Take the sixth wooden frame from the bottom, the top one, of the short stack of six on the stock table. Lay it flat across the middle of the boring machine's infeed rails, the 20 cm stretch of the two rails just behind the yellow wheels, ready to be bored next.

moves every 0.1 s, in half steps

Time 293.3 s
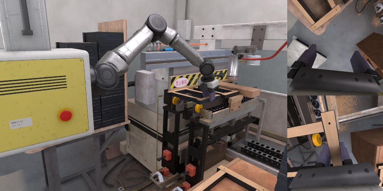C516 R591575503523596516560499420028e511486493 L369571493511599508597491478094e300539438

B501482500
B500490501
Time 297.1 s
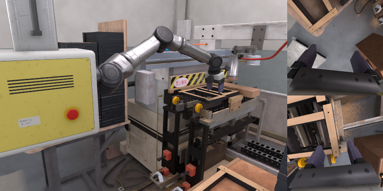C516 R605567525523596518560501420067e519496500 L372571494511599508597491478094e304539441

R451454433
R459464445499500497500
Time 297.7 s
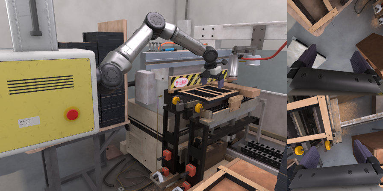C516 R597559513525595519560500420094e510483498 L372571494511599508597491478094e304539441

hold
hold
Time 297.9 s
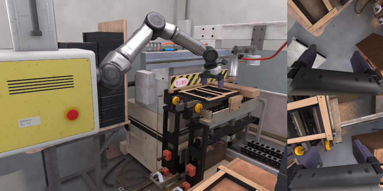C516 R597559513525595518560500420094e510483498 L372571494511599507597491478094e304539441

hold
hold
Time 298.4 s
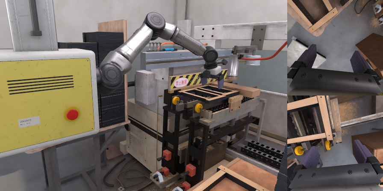C516 R597559514525595518560500420094e511483498 L372571494511599507597491478094e304539441

done
